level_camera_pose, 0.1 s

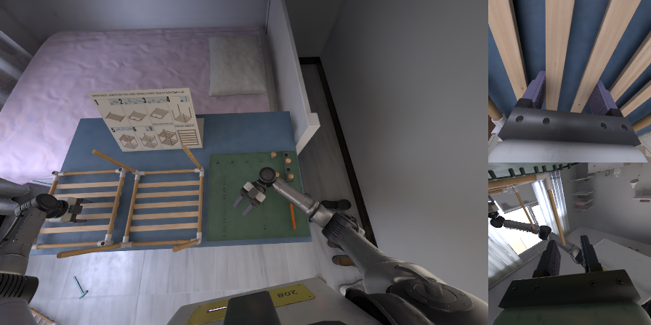R -15 675 63, -66 0 -75, 75 3 -66, 36. L -727 767 60, 1 100 -1, -5 1 100, 70. Base. Camera 786, 0 93 36, 100 0 0
R496669266434500425575503434036 L318692265501600499495501600070 B500500500

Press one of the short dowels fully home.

R492664262431500427566543438045 L318682265501600499495501600060
